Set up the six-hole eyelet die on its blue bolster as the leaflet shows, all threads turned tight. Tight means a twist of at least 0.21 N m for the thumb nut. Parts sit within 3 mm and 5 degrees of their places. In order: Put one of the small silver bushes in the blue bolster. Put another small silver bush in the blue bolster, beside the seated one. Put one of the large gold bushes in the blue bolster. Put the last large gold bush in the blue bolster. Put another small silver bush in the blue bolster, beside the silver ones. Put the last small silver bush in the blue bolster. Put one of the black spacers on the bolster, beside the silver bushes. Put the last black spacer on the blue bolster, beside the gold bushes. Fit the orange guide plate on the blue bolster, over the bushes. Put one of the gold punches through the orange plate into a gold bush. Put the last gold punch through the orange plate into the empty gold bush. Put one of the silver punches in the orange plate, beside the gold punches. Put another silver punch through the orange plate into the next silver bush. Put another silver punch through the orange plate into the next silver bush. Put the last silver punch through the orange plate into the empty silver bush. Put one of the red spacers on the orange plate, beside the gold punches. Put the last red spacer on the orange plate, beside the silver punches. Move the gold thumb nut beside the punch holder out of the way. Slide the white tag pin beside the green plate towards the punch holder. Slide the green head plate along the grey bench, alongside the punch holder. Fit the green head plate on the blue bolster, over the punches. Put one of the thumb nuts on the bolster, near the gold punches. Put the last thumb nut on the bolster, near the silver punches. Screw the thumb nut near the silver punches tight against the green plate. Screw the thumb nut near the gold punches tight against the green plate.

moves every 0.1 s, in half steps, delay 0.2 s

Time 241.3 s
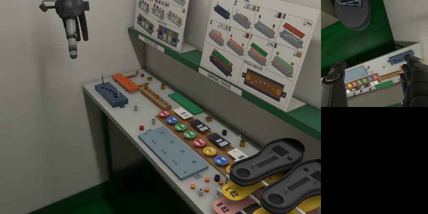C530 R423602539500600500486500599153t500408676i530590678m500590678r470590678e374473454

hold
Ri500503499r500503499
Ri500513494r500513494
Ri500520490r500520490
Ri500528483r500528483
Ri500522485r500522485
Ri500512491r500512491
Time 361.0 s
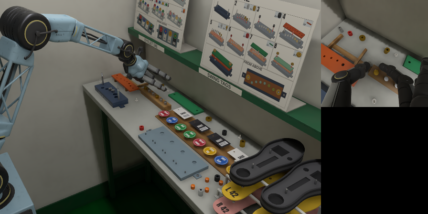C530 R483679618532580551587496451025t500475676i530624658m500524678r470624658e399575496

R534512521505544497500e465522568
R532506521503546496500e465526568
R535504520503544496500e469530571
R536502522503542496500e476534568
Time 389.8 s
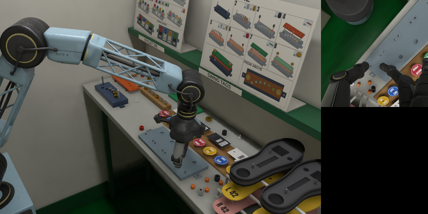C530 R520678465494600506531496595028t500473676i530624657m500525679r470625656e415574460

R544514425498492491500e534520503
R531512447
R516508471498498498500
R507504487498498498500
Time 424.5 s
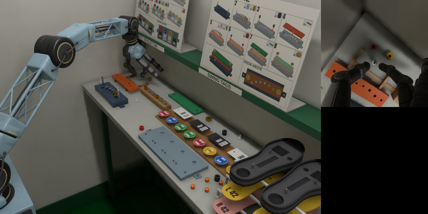C530 R471683651513598514592493462023t500476675i530624657m500522678r470625657e403611543

R502516500
R500516498
R500514498
R500508500
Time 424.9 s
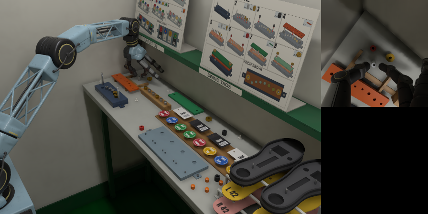C530 R472686652513598514592493462023t500476675i530624657m500522678r470625657e403613544

R500504500
R500502500
hold
hold
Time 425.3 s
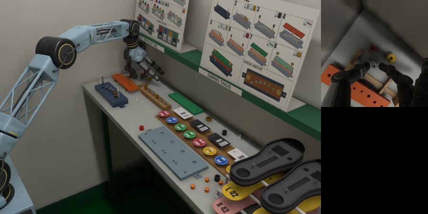C530 R472688652513598514592493462023t500476675i530624657m500522678r470625657e403613544

Rt500503500m500497500
Rt500504500m500496500
Rm500496500
Rt500504500m500496500
Rt500504500m500496500
Rt500504500m500496500
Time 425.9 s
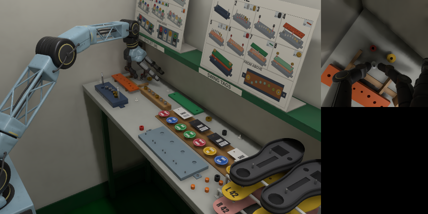C530 R472688652513598514592493462015t500480675i530624657m500518678r470625657e403613544

Rt500501500m500498499
Rt500503498i500496504m500494497r500497502
Rt500504498i500493506m500491496r500492507
Ri500493506m500492497
Rt500505498i500492506r500492506
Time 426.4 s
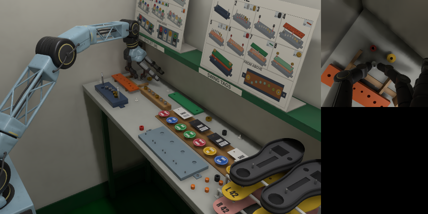C530 R472688652513598514592493462013t500481676i530624658m500517678r470624658e403613544

Ri500492506m500492498r500492506
Ri500492506r500492506
Ri500492505r500492505
Ri500492505m500492497r500493505
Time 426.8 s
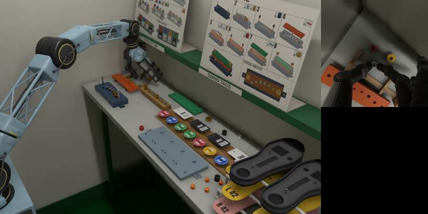C530 R472688652513598514592493462012t500481675i530614665m500516677r470614666e403613544

hold
Ri500493504r500496502
R500498500i500494503r500501499
R500496500
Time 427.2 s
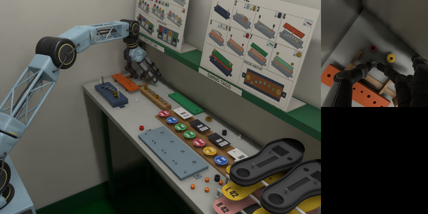C530 R472688652513598514592493462011t500481675i530605671m500516678r470607671e403613544

R500494500i500496502r500498501
R500490500i500496502
R498486498
R493484492498498500500r500497502
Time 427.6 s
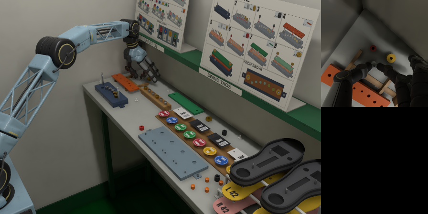C530 R472687652513598514592493462011t500481675i530599674m500515678r470606671e403613544

R484478480500492500500
R470472465502482498500
R457468450505470497500i500499500r500500499
R447472442505458497500
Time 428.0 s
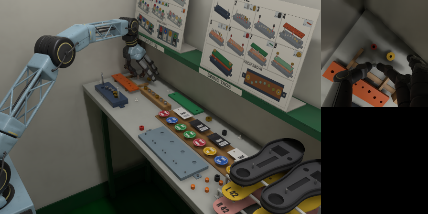C530 R470684651512598514593493464011t500481675i530596676m500515678r470602674e402610542

R441476439506450499500
R438478436510444500500i500499500r500496502
R435482437514440503500r500494503
R434484435515438505500
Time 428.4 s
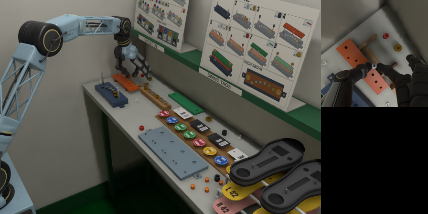C530 R460679640510597521599492490011t500481675i530595676m500515678r470601673e396592527

R434486435515438507500
R426486432512438509500
R424492435510444510500
R430508445506460509500
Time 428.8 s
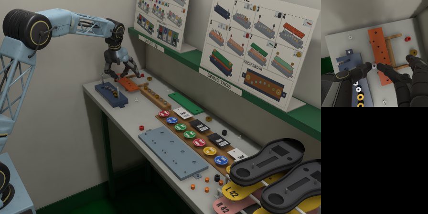C530 R446675627497594533594492532011t500481675i530594676m500515678r470596676e395578507

R443524460503476507500
R467532481
R489528494
R500518500
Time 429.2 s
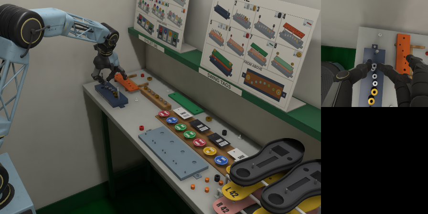C530 R431677616483592535581493558011t500481675i530594676m500515678r470595676e394573495

hold
hold
hold
hold
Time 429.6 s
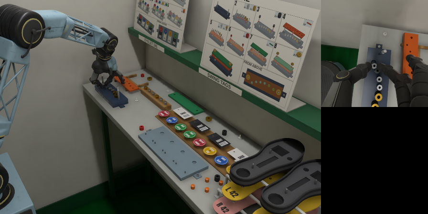C530 R430681615482592535581494559011t500481675i530594676m500515678r470595676e395573495

hold
R500498500500498500500
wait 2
R497500504
R495500505
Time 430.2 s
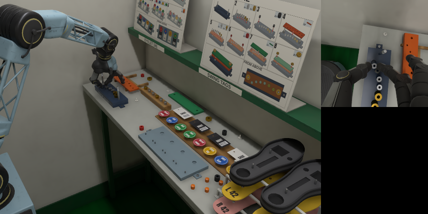C530 R430680615481592534580494560011t500481675i530594676m500515678r470595676e395573496

hold
R500500502
R502502500
R500504500
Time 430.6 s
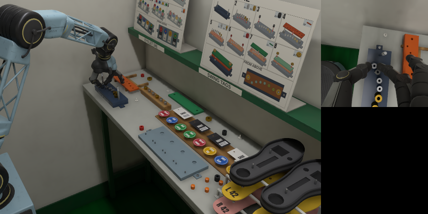C530 R429680616481592534580494560011t500481675i530594676m500515678r470595676e395573496

hold
R500502500
R500502500498500498500
R500502500493500494500
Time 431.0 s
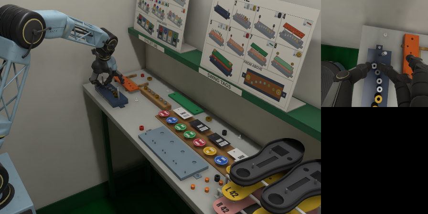C530 R429681616481592534580494560011t500481675i530594676m500515678r470595676e395573496

R497500504488500489500
R494500507482500486500
R492502509479500483500
R492502509479500483500
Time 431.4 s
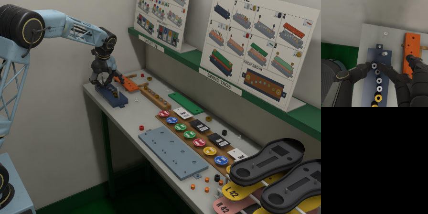C530 R429681616485594531580493560011t500481675i530594676m500515678r470595676e394574498

R495502505486502489500
hold
R500500498498500498500
R500500500
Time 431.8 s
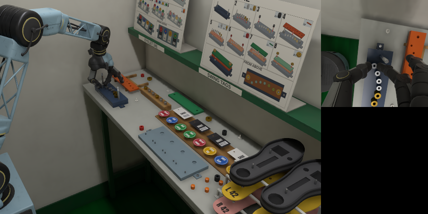C530 R428682618494598518579494560011t500481675i530594676m500515678r470595676e390575504

hold
hold
hold
Rt500504499m500494498r500499500
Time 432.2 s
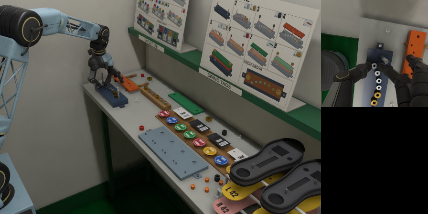C530 R428682618495598518579493560011t500481675i530594676m500515678r470595676e390575505

Rt500501499m500498499
R500498500t500499500m500501500r500501500
Rr500501500
Rt500499500m500501500
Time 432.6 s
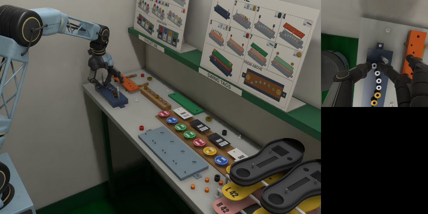C530 R428682618495598518579493561012t500481675i530594676m500516678r470594676e390575505

Rt500499500
Rt500497500m500503500
Rt500497500i500513494m500504500r500512494
Ri500517491m500504500r500517490
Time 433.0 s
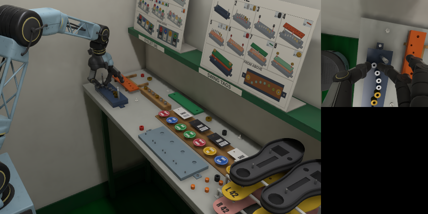C530 R428682618495598518579493561015t500480675i530594676m500517678r470596676e390575505

Rt500498500i500517490r500521487
Ri500516489r500517487
R500498500i500514490r500512490
Ri500511492
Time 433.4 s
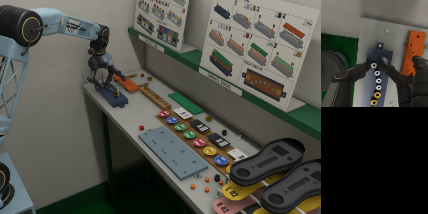C530 R428682618495598518579493561021t500477675i530609669m500521678r470611668e390575505

Ri500506495r500503497
R498498500r500503498
hold
Rr500505496
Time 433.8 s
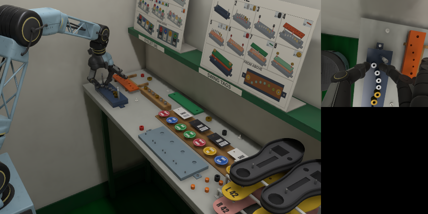C530 R428682618495598518579493561022t500476675i530623658m500522678r470618663e390575505

R502498498t500498500m500502500r500505495
R503484496r500504496
R504466489500502500500r500503497
R513450468502506502500r500505496
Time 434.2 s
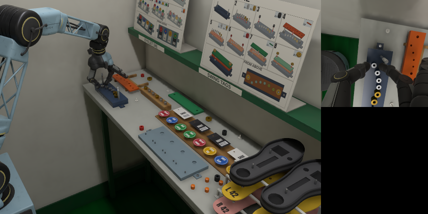C530 R428681618495598518579493561023t500476675i530623658m500522678r470622660e390575505

R526442444504510503500
R541436419504516503500
R550438406504520503500r500501499
R567452404504526503500
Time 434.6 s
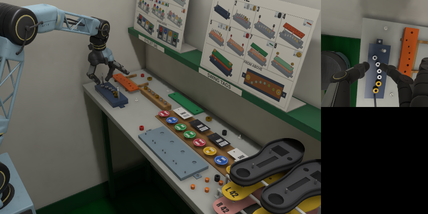C530 R431673612495598519582493557026t500474675i530623658m500523678r470624658e387572498

R585474407502528502500
R597496416502530502500
R604510422504530503500
R605518426504532503500
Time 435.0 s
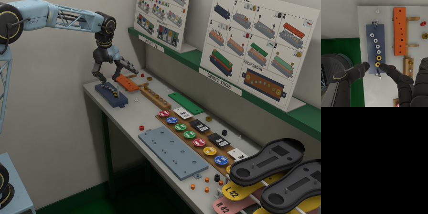C530 R443663593497597523590493543026t500474675i530623658m500523678r470625657e383566485

R607520426502534500500
R607522428502536500500
R607522426504536499500
R607522426504538499500
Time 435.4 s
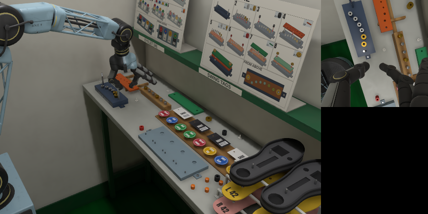C530 R465666577501597525598494521026t500474675i530623658m500523678r470625657e387566481

R605520428504538499500
R605520428502538498500
R607522426502538498500
R605522428502538498500
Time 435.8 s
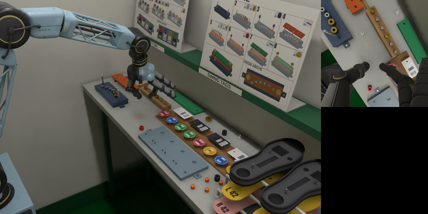C530 R486670563507596527600494495026t500474675i530623658m500523678r470625657e393567479

R605522428503538496500
R605520430505536495500
R605522428505536495500
R607522428505534495500
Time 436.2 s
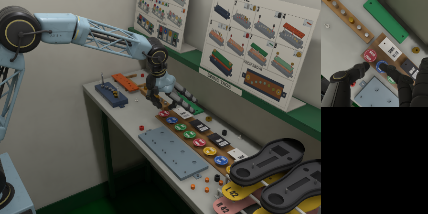C530 R508675548515596526595494468026t500474675i530623658m500523678r470625657e401571480

R605522428505534495500
R605520430506532493500
R606520430504530493500
R610518443503526495500
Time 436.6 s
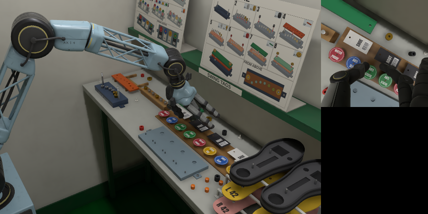C530 R530679533523594525584494446026t500474675i530623658m500523678r470625657e411575480

R613512458501524496500
R600504490500518498500
R581498521498514502500
R553504529498510502500
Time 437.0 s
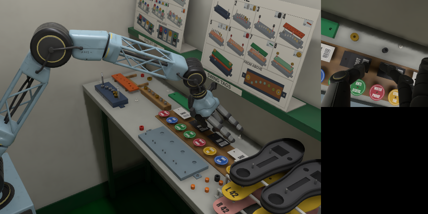C530 R553682521530593521572493431026t500474675i530623658m500524678r470625657e424584481

R532516523498506502500
R512512509
hold
R498500502
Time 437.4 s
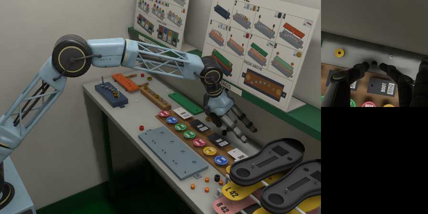C530 R565684524529594518566494425026t500474675i530623658m500524678r470625657e435594487

hold
hold
hold
R500502498
